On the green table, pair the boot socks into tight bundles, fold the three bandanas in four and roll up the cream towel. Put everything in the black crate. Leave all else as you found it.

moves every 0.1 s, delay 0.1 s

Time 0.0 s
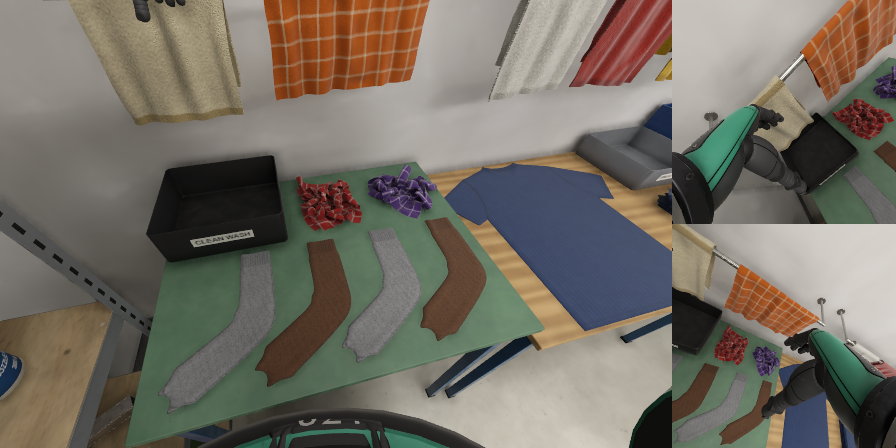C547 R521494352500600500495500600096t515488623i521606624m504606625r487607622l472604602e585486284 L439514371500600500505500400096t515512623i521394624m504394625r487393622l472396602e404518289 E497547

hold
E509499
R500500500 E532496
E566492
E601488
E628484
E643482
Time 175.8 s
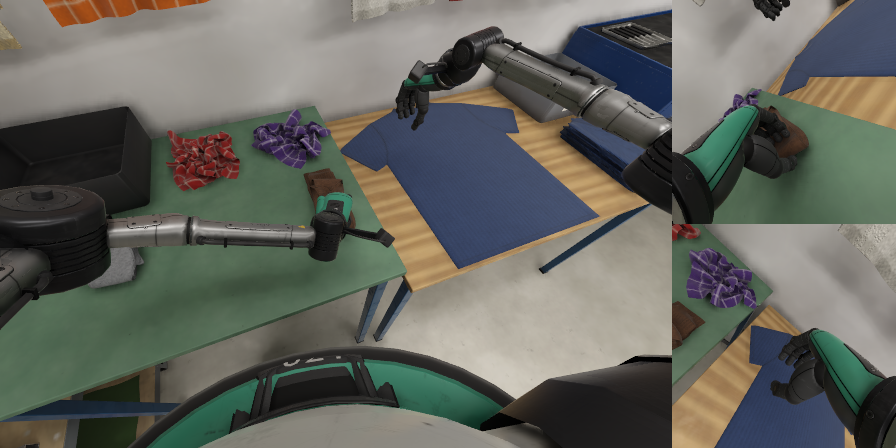C555 R544598397500600500457500590034t515522624i521572625m504571625r488572621l473574609e595545301 L505634344503597524487524404028t515475625i521431626m504431625r487432622l472429609e423560288 E491554

L500501502501500500500t500495500i500506500m500505500r500506500l500505500
L500500502502500500500t500495500i500506500m500505500r500506500l500505500
L501500501505500499500t500495500i500506500m500505500r500506500l500506500
L500500501507500499500t500494500i500506500m500505500r500506500l500506500
L500501500509500499500t500494500i500506500m500506500r500506500l500506500
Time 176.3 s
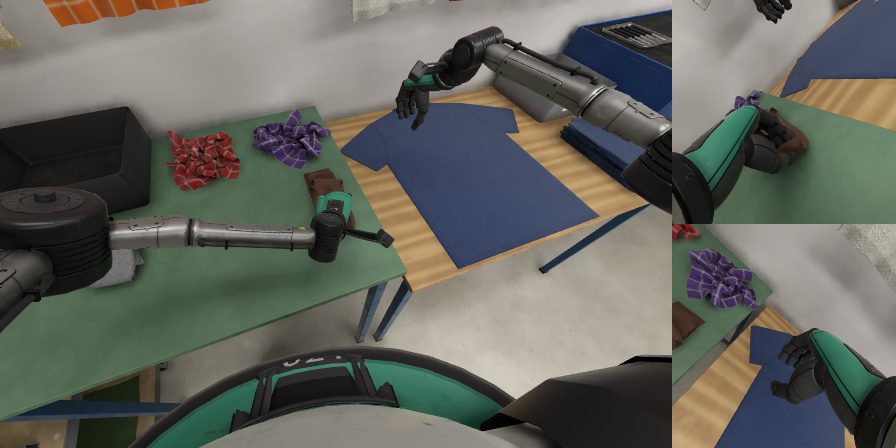C555 R544598397500600500457500590034t515522624i521572625m504571625r488572621l473574609e595545301 L505634346504596528488528405014t515467625i521439626m504438626r487441622l472437609e423561288 E491554

L500501500511500499500t500494500i500507500m500506500r500506499l500506500
L500502500514500498500t500493499i500508499m500506499r500506499l501506500
L499502500516500498500t500491499i500509498m500506499r500506500l501506500e503511495
L499502499518500498500t500495499i500509498m500506500r501505500l500506500
L499503499517500498500i499505498m500506499l500505500
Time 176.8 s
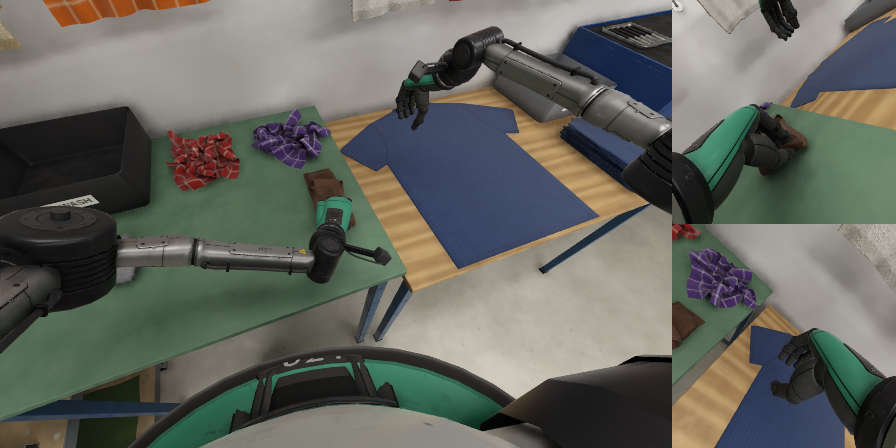C555 R544598397500600500457500590034t515522624i521572625m504571625r488572621l473574609e595545301 L505634346507588547489547413004t515464626i522445627m504445626r487449622l473446610e424565285 E491554

L500503499511500498500m501508498
L500503500t500489497i499507498m501503498
Lt501483495i499509497m501504497
Lt501477493i499512496m500505497
hold
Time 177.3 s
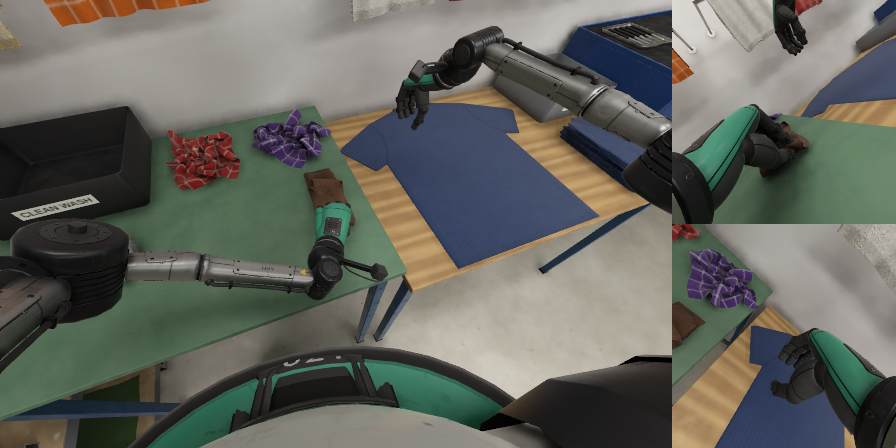C555 R544598397500600500457500590034t515522624i521572625m504571625r488572621l473574609e595545301 L505633347509579560490561421003t515465626i522447627m504447626r488452622l472451610e425569284 E491554

hold
Lm501507497
Lr500502499
hold
L500500501499499500500t501479492
L499496501497498501500
L499492502494497501500
L498487503492495501500
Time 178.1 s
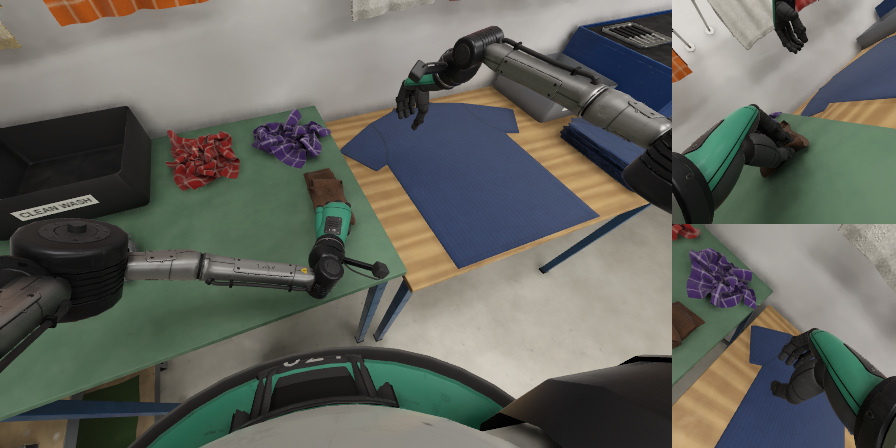C555 R544598397500600500457500590034t515522624i521572625m504571625r488572621l473574609e595545301 L505633347507581558491559420002t516464626i522446627m504447627r487452622l472451610e425569283 E491554

L498484504490493501500
L497481506487492501500e501486509
L497482509486491501500
L497483512485491500500
L497486513485490500500
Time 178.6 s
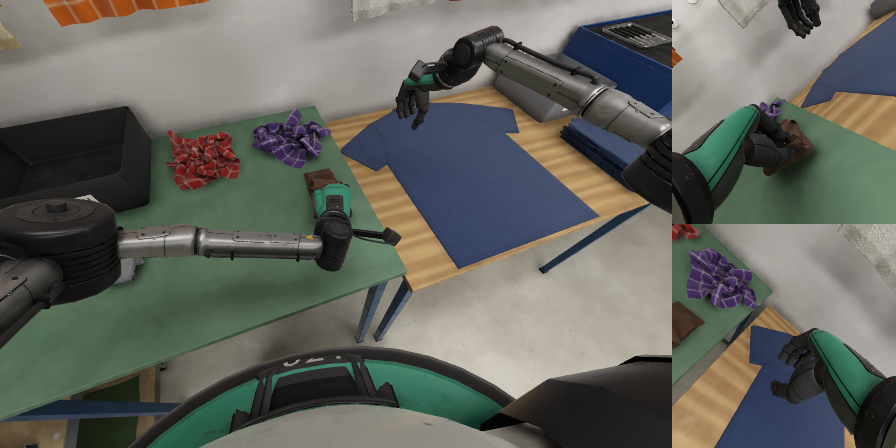C555 R544598397500600500457500590034t515522624i521572625m504571625r488572621l473574609e595545301 L503625349499591541501541409002t516464626i522447627m504447627r487452622l472451610e425563287 E491554

L496486515485490499500
L496490516485490498500
L495493517485490498500
L494497518485490497500
L494499518485490497500e515493507
